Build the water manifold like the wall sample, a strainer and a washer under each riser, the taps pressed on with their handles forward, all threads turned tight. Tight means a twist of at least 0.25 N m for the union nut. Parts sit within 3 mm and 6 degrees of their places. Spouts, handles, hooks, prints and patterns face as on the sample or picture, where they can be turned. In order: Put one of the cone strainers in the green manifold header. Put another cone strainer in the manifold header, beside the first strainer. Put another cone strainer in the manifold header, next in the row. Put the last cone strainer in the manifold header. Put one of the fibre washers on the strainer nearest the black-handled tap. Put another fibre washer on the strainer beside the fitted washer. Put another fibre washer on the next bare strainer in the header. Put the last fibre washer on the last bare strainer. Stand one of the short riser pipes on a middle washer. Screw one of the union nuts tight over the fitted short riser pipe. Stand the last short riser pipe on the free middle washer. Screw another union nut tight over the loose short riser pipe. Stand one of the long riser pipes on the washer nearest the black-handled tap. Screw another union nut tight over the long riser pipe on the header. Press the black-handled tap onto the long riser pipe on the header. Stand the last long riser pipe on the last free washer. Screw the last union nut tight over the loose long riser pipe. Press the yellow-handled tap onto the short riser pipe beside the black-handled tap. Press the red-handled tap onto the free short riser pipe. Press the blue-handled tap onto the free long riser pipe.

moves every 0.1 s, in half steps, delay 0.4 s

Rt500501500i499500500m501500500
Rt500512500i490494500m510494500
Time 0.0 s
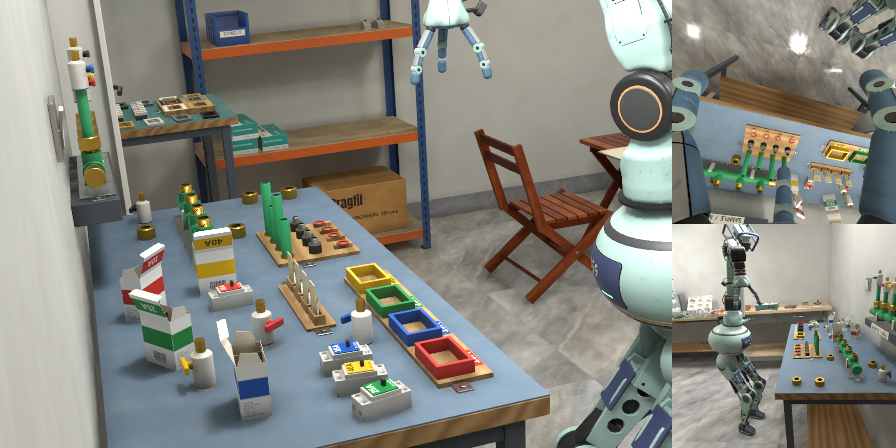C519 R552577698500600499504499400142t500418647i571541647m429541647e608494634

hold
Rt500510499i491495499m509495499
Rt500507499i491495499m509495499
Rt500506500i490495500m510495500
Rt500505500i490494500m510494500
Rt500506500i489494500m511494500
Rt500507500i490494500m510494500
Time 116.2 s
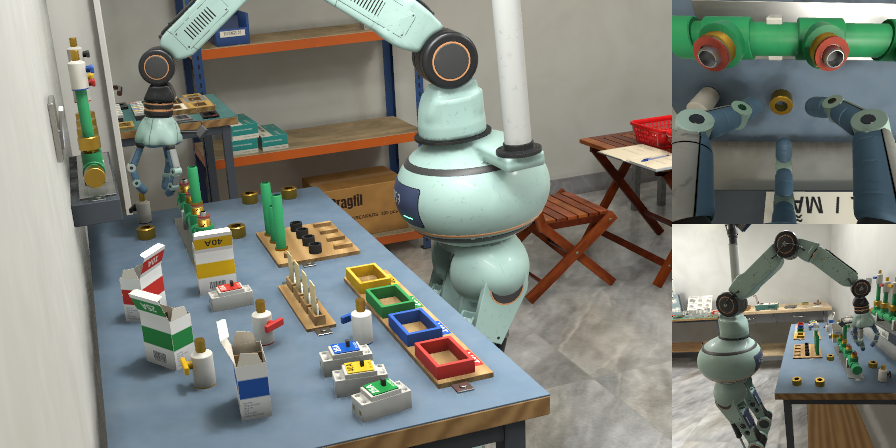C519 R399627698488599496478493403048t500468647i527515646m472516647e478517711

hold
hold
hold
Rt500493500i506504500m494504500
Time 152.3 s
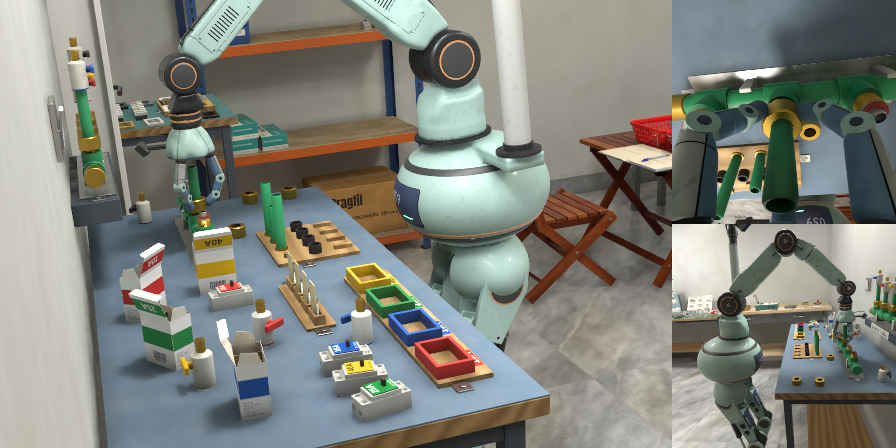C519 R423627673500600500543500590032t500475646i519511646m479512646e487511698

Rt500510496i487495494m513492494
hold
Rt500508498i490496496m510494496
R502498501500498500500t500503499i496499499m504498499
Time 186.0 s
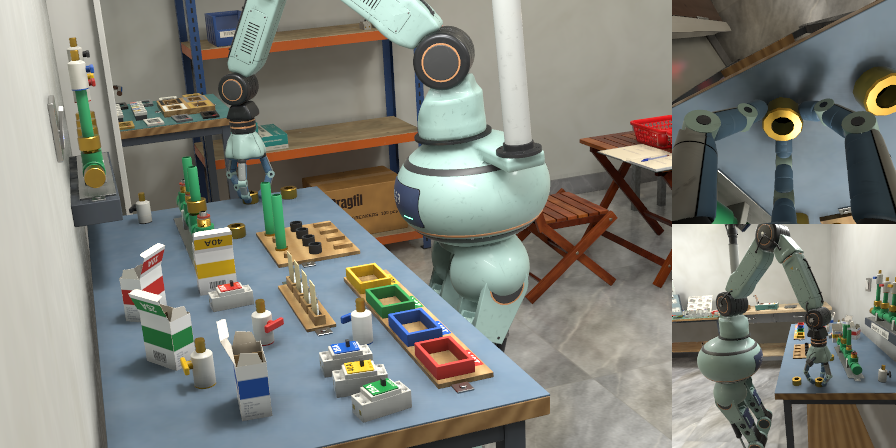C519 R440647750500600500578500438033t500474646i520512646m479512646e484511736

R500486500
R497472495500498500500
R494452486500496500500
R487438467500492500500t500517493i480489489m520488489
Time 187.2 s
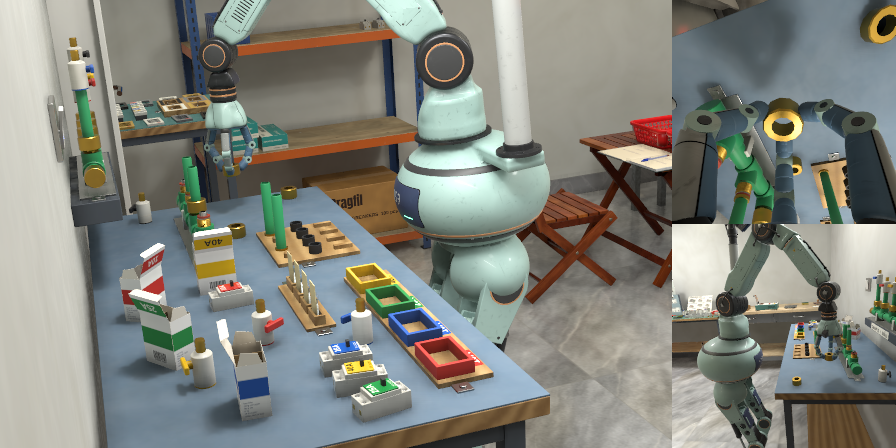C519 R432624732500600500588500452032t500475646i520512646m480512646e493501726

R463438417500478500500
R466446420500478500500
R468456425498480499500
R477478445498486499500
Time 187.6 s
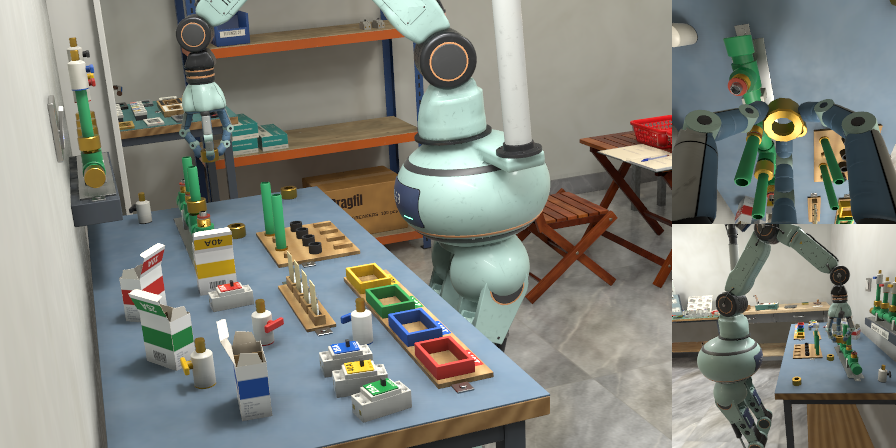C519 R424610713500600500595500467032t500475646i520512646m480512646e496499718

R486506471
R495520490499498502500
hold
hold
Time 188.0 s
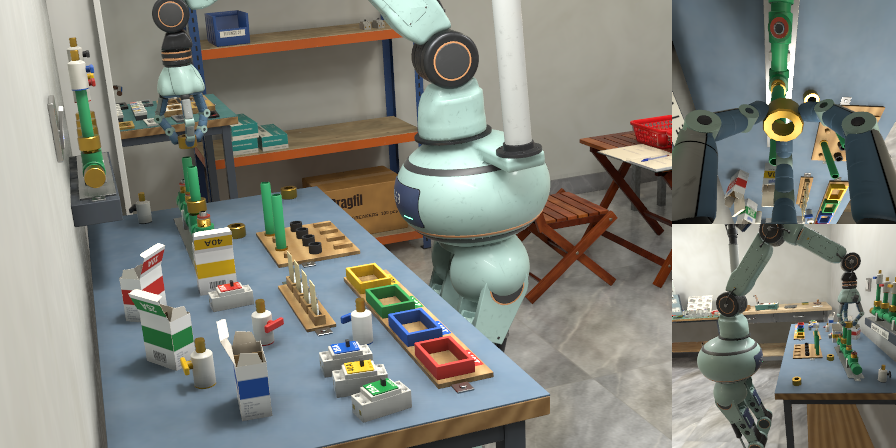C519 R417599696500600500598500483032t500475646i520512646m480512646e495500711

R502500501498500499500
hold
hold
R504510501
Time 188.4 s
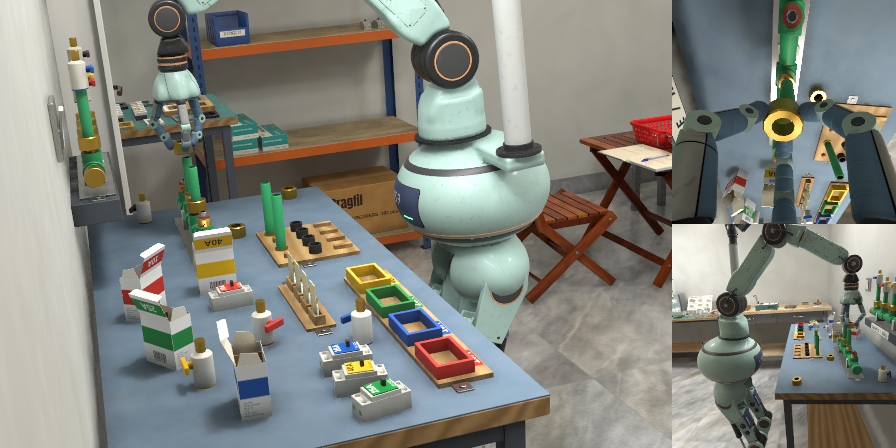C519 R416602694500600500599500484032t500475646i520512646m480512646e493502709

R506522502
R506524502
R502522501
R502520501
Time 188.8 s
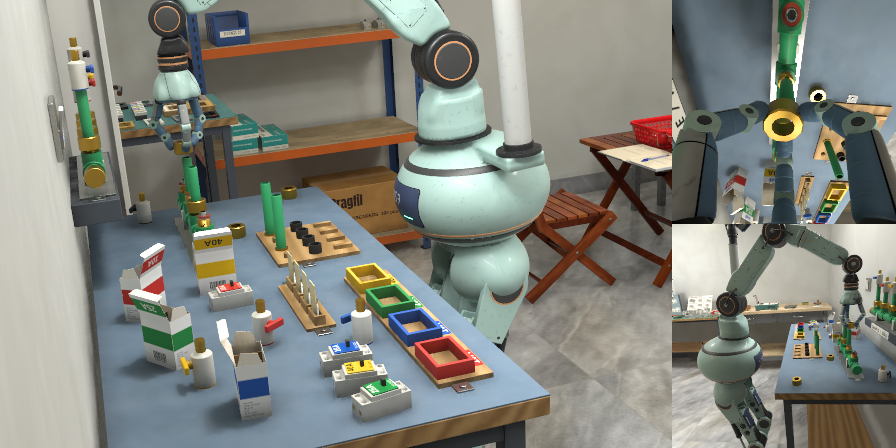C519 R416602694500600499599500484032t500475646i520512646m480512646e493502709

R500516500
R500508500
R500502500
hold
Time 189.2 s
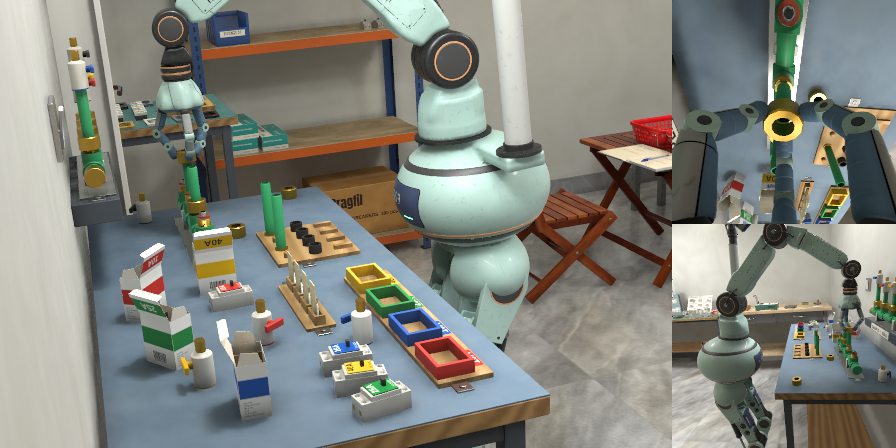C519 R417607694500600499599500484032t500475646i520512646m480512646e492503709

hold
R499500502m526486485
R499500504
R499502504
R499506502
R500508500
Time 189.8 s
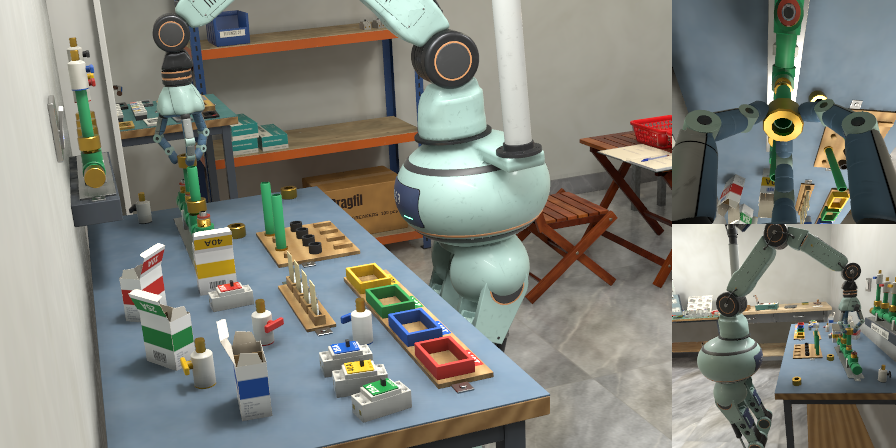C519 R417609694500600499599500484032t500475646i520512646m480512646e491504709

R500508500
R500506500
R500504500
hold
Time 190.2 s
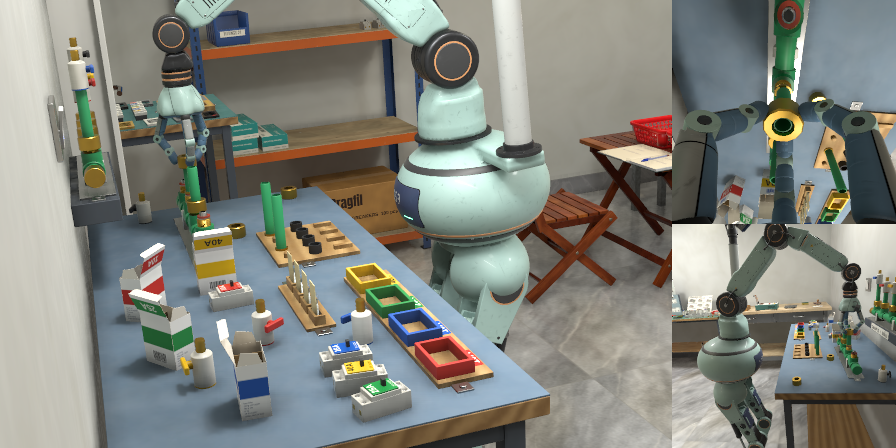C519 R417610695500600499599500484032t500475646i520512646m480512646e491504709

hold
hold
R500508500
R498522499
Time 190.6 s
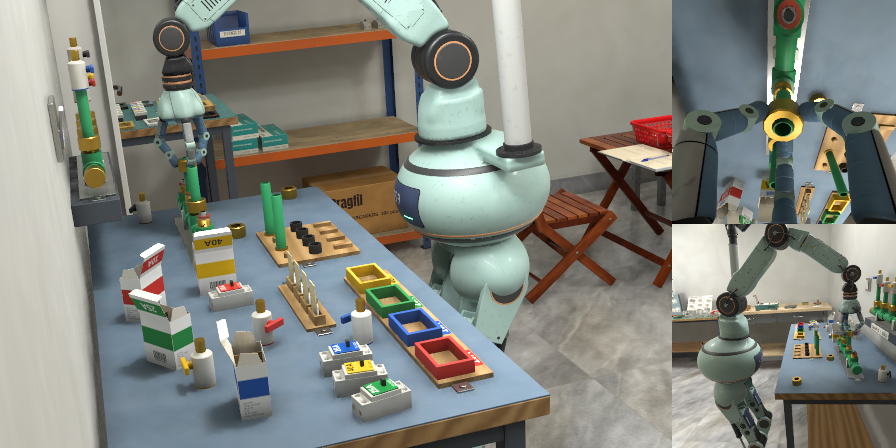C519 R417611695500600499599500484032t500475646i520512646m480512646e490504709

R499534498
R499540498
R498538499
R500526500
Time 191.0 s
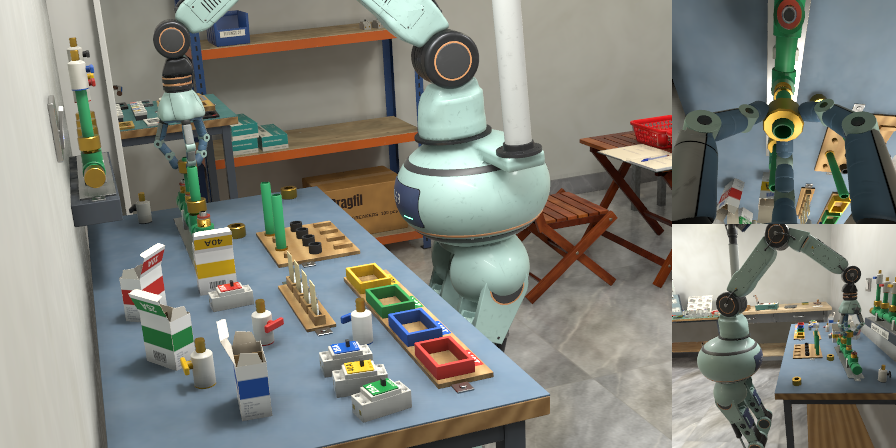C519 R417613695500600499599500484032t500475646i520512646m480512646e490505709

R500512500
hold
R500500500
hold
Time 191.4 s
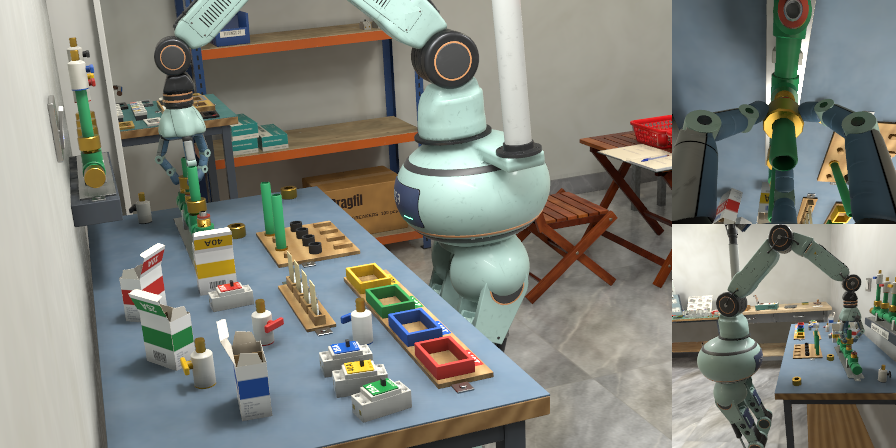C519 R416621694500600499599500484032t500475646i520512646m480512646e486508708

hold
R502504501
R502508501
R502510501i475487486
R500510500
R500510500
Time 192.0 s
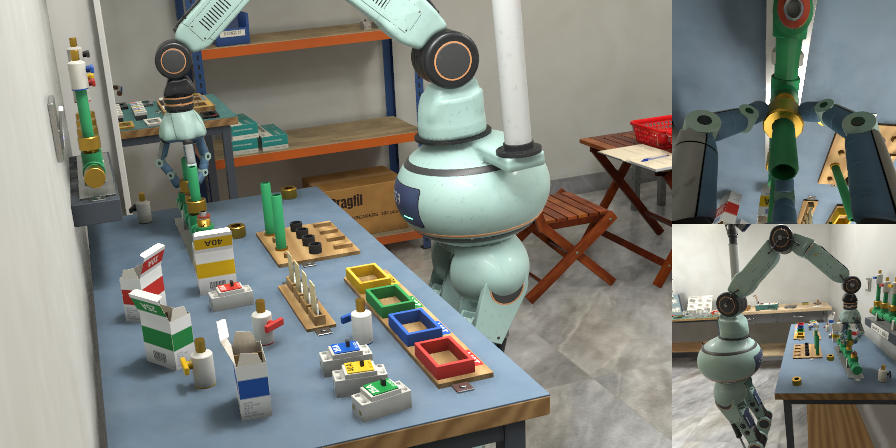C519 R416622694500600499599500484032t500475646i520512646m480512646e486509708

R500508500
R500508500
R500508500
R500506500
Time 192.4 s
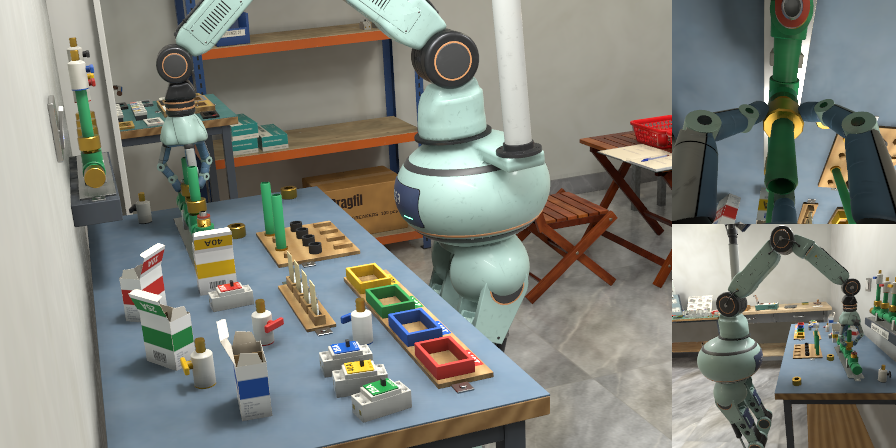C519 R417625694500600499599500484032t500475646i520512646m480512646e485510708

R500500500
hold
hold
hold
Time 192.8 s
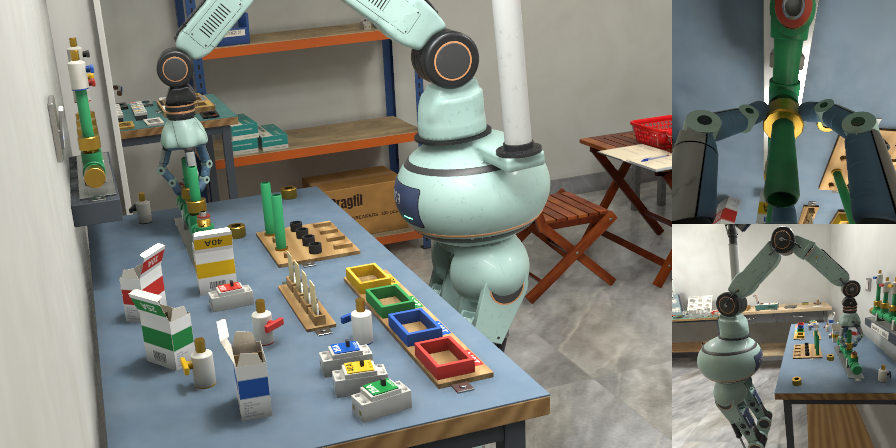C519 R417626694500600499599500484032t500476646i520512646m480512646e484511708

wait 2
R502500499500530500500t501519491i476489487m524486486
R502500499500564500500t501517492i478490488m522487487
R500500500500586500500t501516493i479491490m521488489
R500500500500600500500t501516493i480491490m520489489
R502500501500602500500t501515494i481491491
R502500501500604500500t501515494m519489490
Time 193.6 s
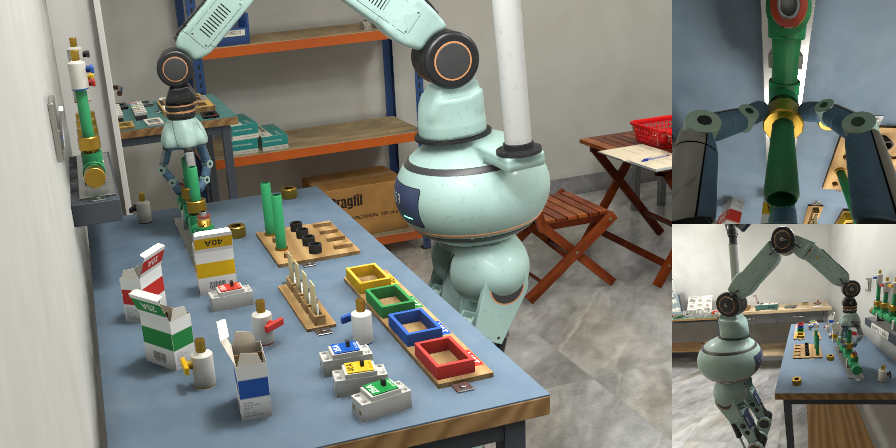C519 R417626694500600499597500475032t500475646i520512646m480512646e484511708

R502500501500602500500t501514494
R502500501500604500500t501514494
R502500501500606500500t501514494m519490490
R502500501498604499500t501514494i482491491
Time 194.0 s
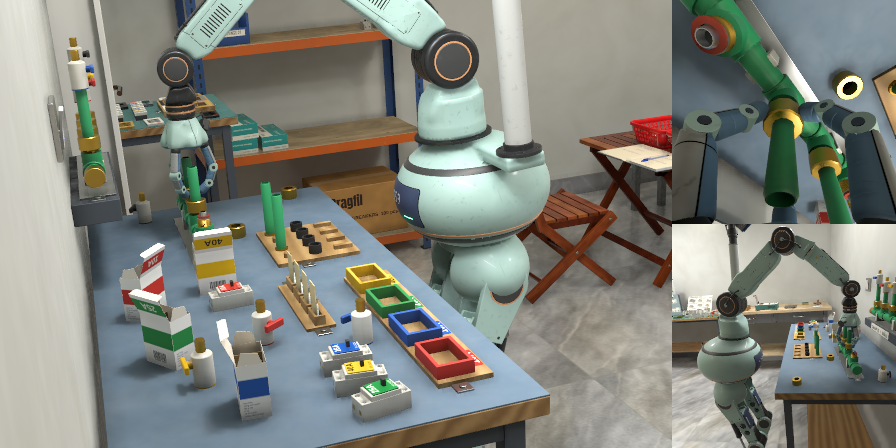C519 R417626694499600500557500418032t500475646i520513646m480513646e484511708

R502500501498606499500
R502500501500606500500
R502500499500604500500
R502500499500606500500
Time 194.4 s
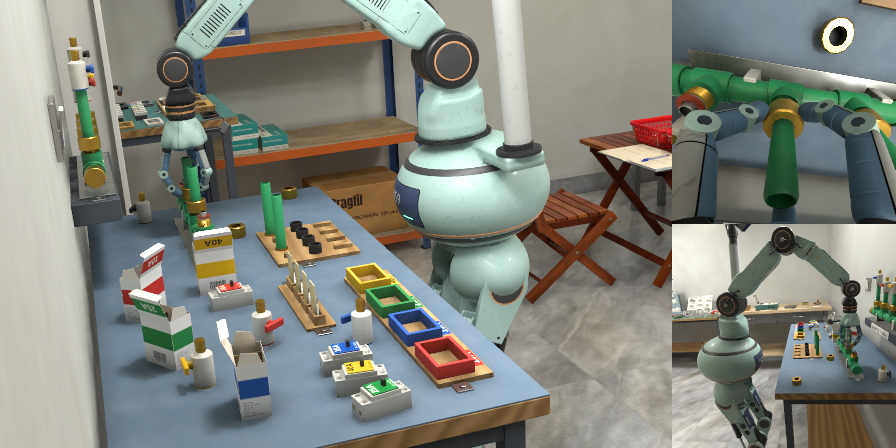C519 R417626694500600501482501402032t500475646i520513646m479513646e484511708

R502500501500606500500
R502500501500606500500
R502500499498606499500t501513495i482491492m519489490
R502500499498604499500
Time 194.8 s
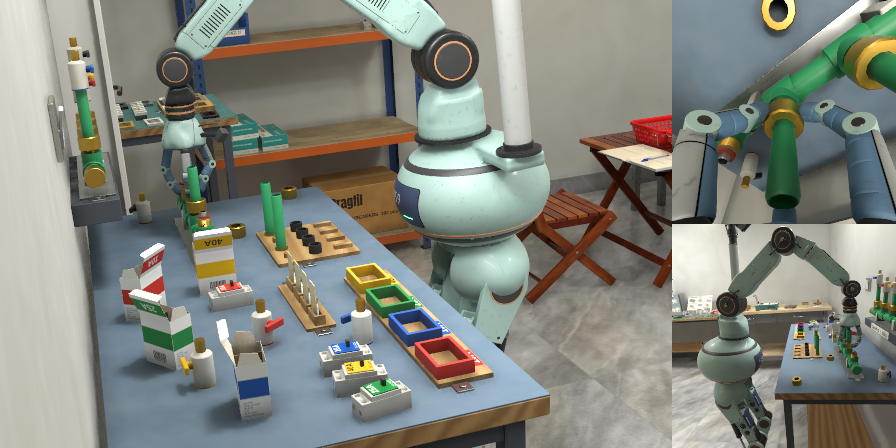C519 R416626694500600500417500444032t500476646i520513646m479513646e484511708

R502500499500604500500
R502500499500604500500
R502500499500604500500t501512495i481490490m519488490
R502500501500604500500
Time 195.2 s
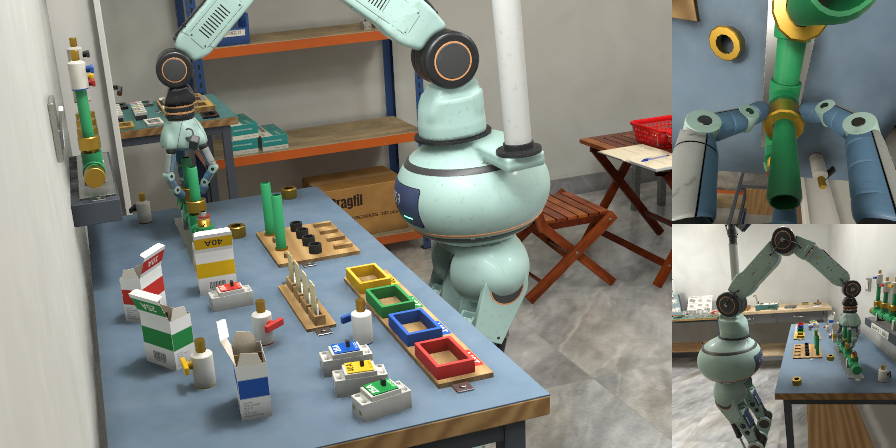C519 R416626694500600500402500520032t500476646i520513646m480513646e484511708

R502500501500604500500t501512495i481491491
R502500499500606500500
R502500499500606500500
R502500499500606500500
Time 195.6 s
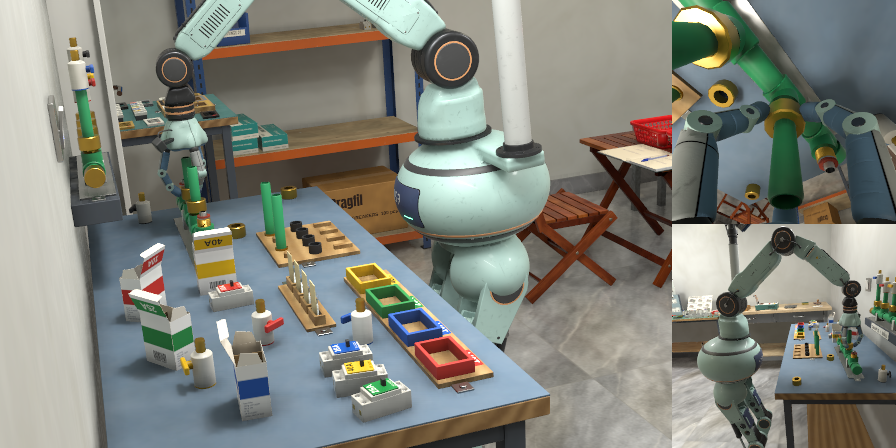C519 R417626694500600500446500584032t500476646i520514646m480514646e484511708

R502500499499604502500
R502500501499600502500
R502500501498592499500
R502500499498576499500
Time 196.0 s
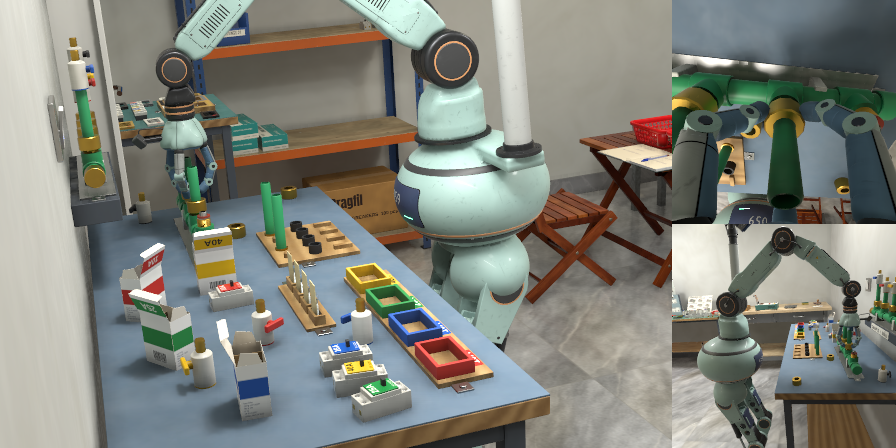C519 R417626694500600500523500597032t500476646i520513646m480514646e484511708

R501500498500544500500
hold
hold
hold
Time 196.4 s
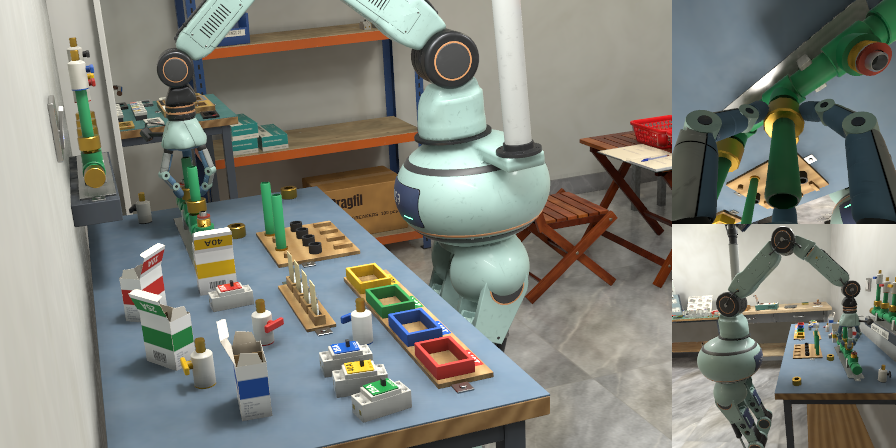C519 R417626694500600499583500556032t500475646i521513646m480513646e484511708

R502500501500498500500t501507498i489496496m509494496
R502500501500492500500t500499500i499500500m501500500
R500500500500466500500t500498500i502501500m498501500
R501500498500436500500t500497500i504502500m497502500
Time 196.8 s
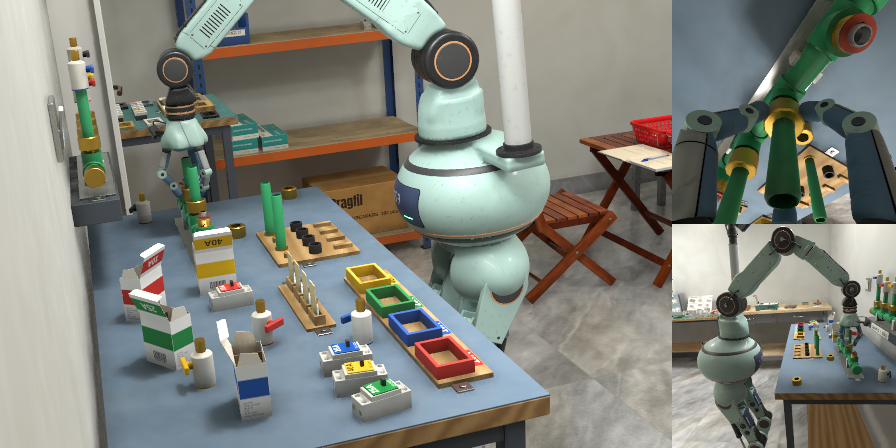C519 R417626694500600500592500538032t500475646i521513646m481513646e484511708

R500502500500414500500t500497500m497502500
R500500500500400500500m498502500
R500500500500396500500i502501500m498502500
R500500500500396500500m498501500
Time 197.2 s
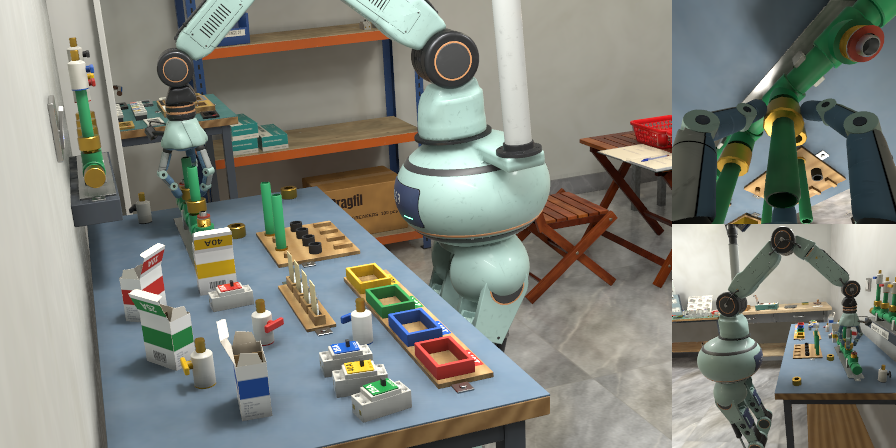C519 R417626694500600500584500555037t500473646i522514647m478513646e484511708

R500500500501394498500t500499500m498500500
R500500500502392501500i501500500m498500500
R500500500500392500500
R500500500500396500500
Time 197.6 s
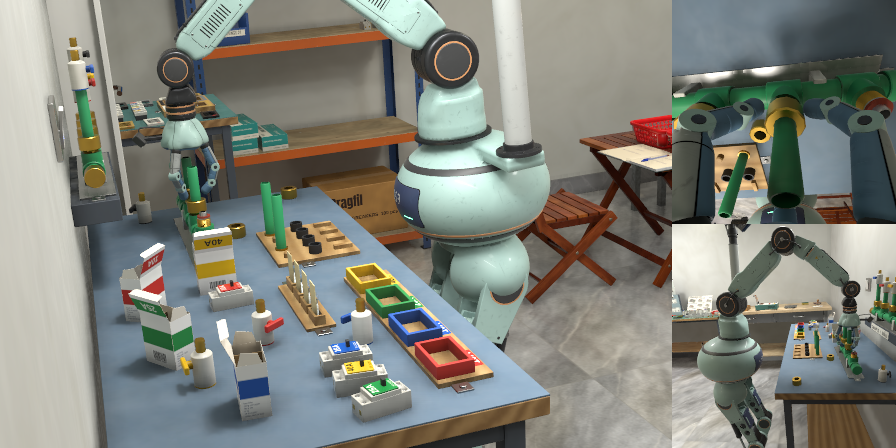C519 R417626694500600499524501597043t500470647i525515646m476516646e484511708

R500500500500394500500
R500500500500392500500
R500500500501392498500
R500500500502394499500
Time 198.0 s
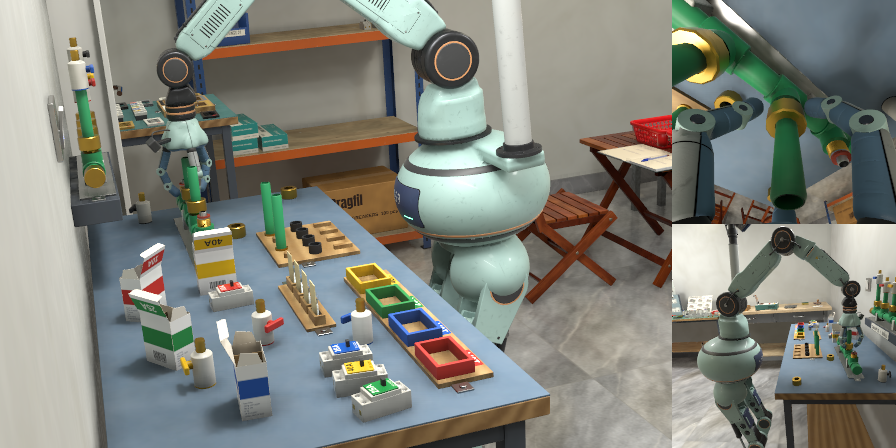C519 R417626694500600500446500584046t500469647i526516647m474516646e484511708

R500500500500394500500
R500500500500394500500
R500500500500394500500
R500500500500392500500
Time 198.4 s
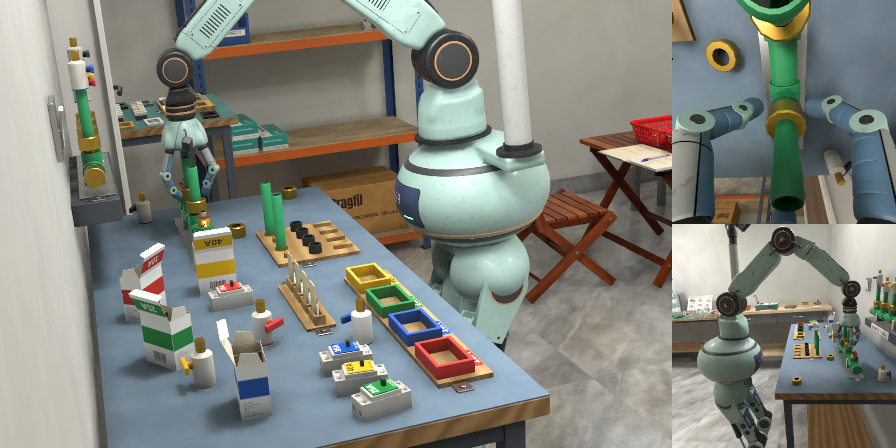C519 R417626694500600500402500518046t500469647i527516647m474516646e484511708

R500500500500394500500
R500500500502394501500
R500500500502394501500
R500500500501392498500
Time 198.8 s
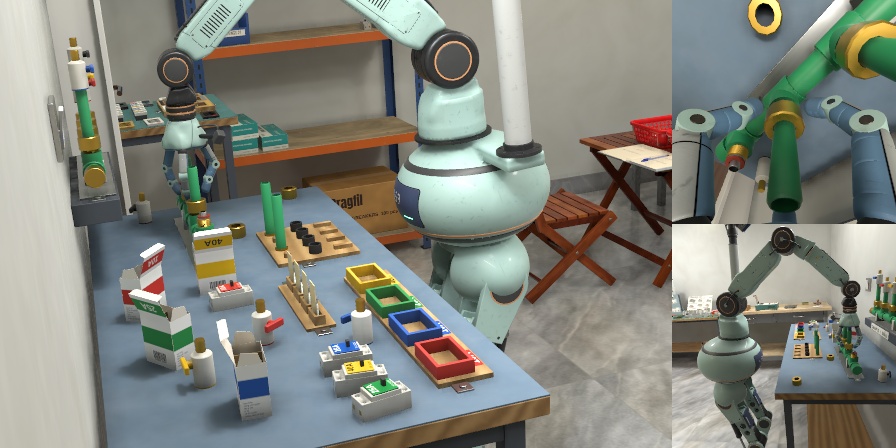C519 R417626694500600500419500441046t500469647i527516647m473516646e484511708

R500500500501392498500
R500500500500394500500
R500500500500392500500
R500500500500392500500
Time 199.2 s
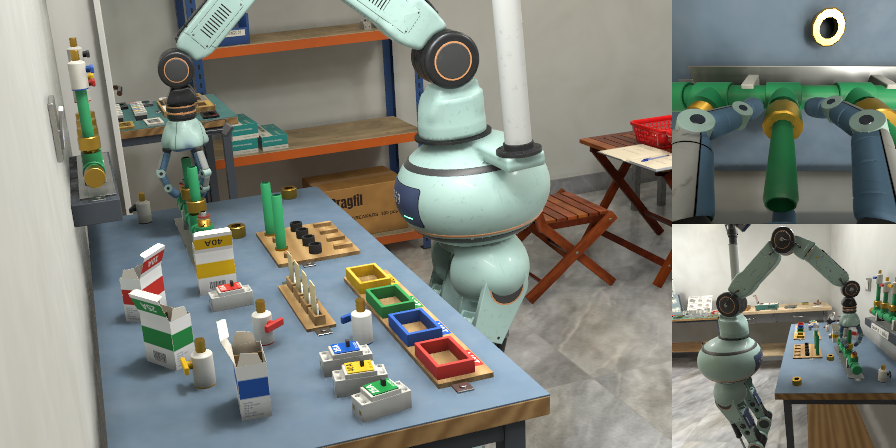C519 R417626694500600500487500401046t500469647i527516647m473516646e484511708

R500500500500394500500
R500500500500396500500
R500500500500408500500
R500500500500424500500
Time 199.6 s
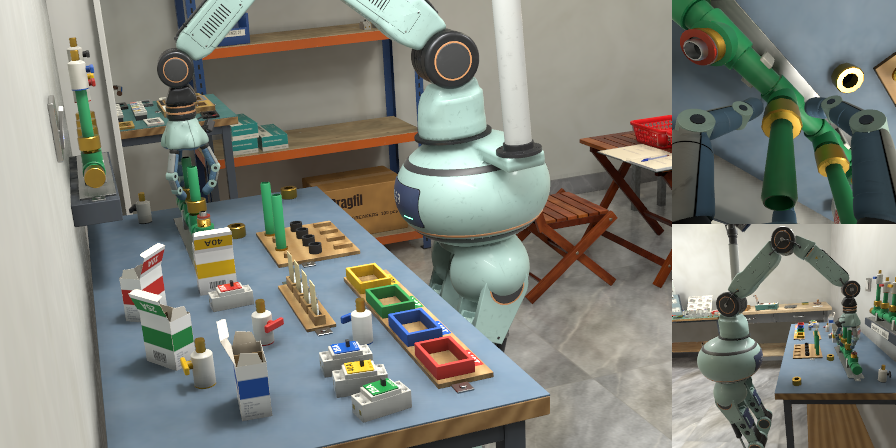C519 R417626694500600500563500423046t500469647i527516647m473516646e484511708

R500500500500456500500
hold
R500500500500498500500
hold
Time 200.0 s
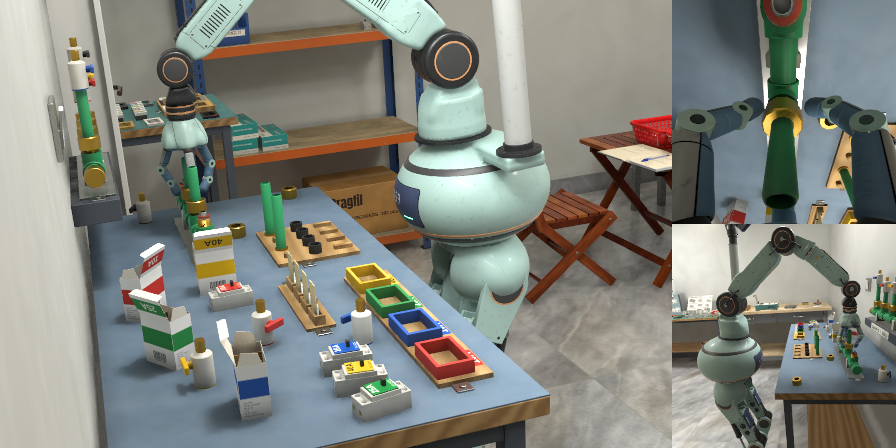C519 R417626694500600499599500484046t500469647i527516647m473516646e484511708

Rt500505500i496497500m504497500
hold
Rt500505500i496497500
Rt500499500i496498500m504498500
Ri495498500m504498500
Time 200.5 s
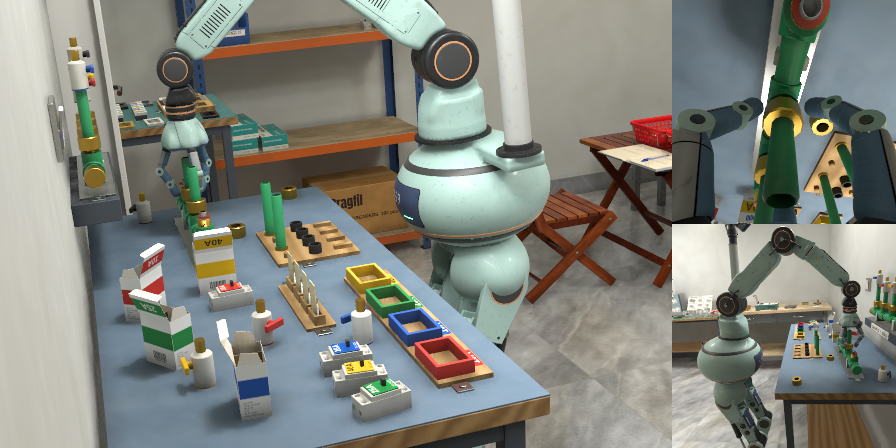C519 R417626694500600499600500497045t500469647i526515647m474516646e484511708

Ri499500500
Rt500504499i496498498m503498499
Rt500510497i489494495m510494496
Rt500513496i485492493m513493494
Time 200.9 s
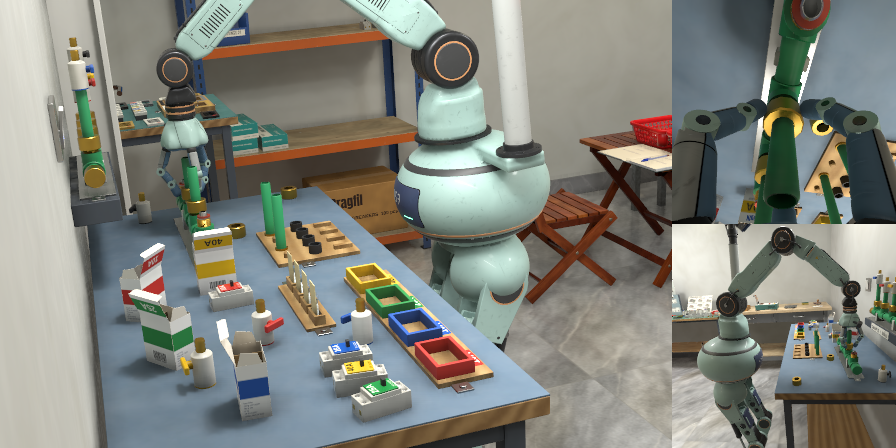C519 R417626694500600499600500497037t500472647i522513647m478513646e484511708

Rt500511496m513493494
R500500500500504500500
R500500500500532500500
R500500500500562500500
R500500500500584500500
R500500500500602500500
R500500500500606500500t500511496i485492493m513492493
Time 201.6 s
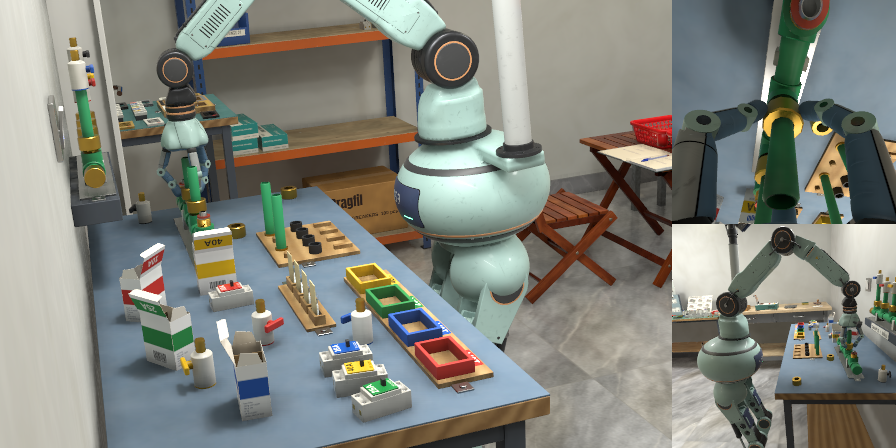C519 R417626694500600499600500496033t500474646i521512646m480512646e484511708

R501500502500608500500t500513495i483491492m515491492
R501500502500608500500t500514494i482490491m517490491
R502500501500606500500t500515494i481490490m518489490
R502500501500608500500t500514494m519489490
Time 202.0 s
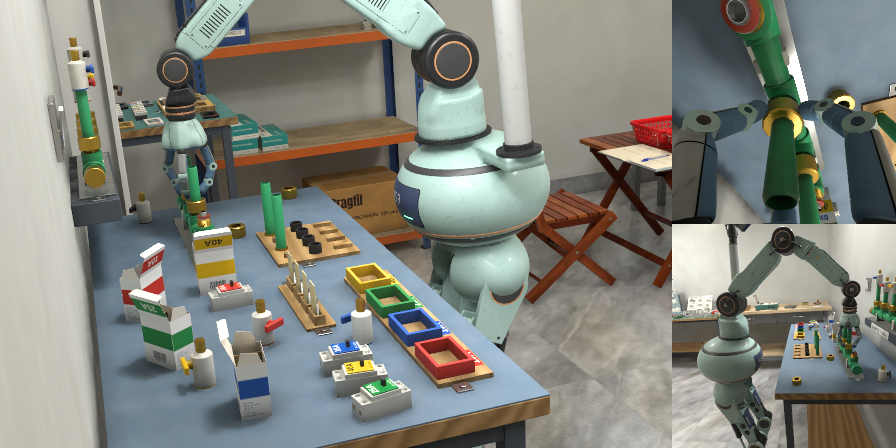C519 R417626694500600499580500440033t500474646i521512646m480512646e484511708

R502500501500608500500
R502500501500606500500
R504500501500606500500
R504500501498610499500
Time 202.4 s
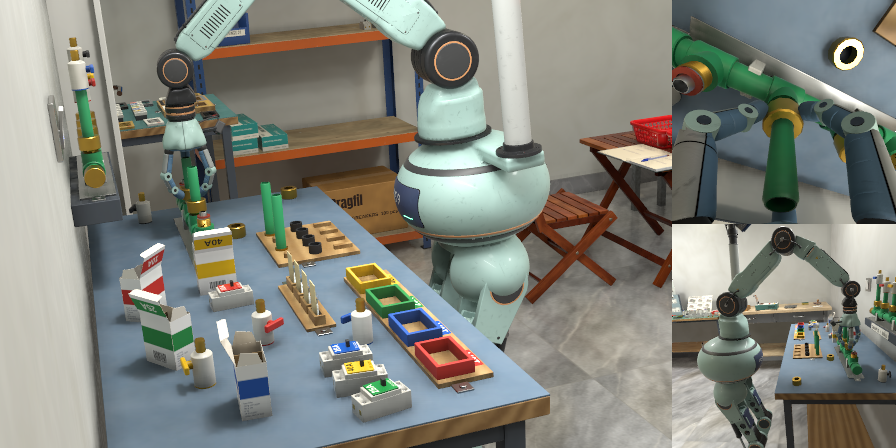C519 R416627694500600500511500401032t500475646i520512646m480512646e484511708

R504498501498610499500
R504498501500608500500
R504500499500608500500
R502500499498608499500
